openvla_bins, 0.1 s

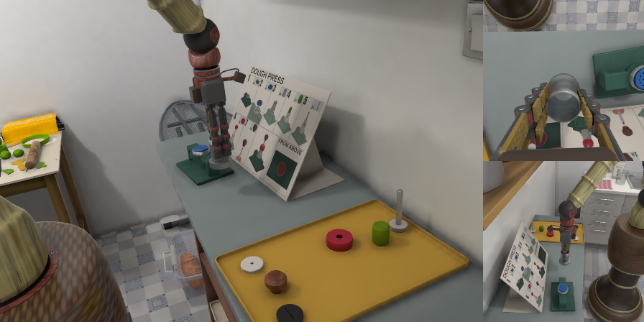R -60 -39 1103, 12 90 42, -36 -36 86, 45. Camera 574, -11 -89 -43

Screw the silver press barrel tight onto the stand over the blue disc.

119 119 144 124 101 115 67
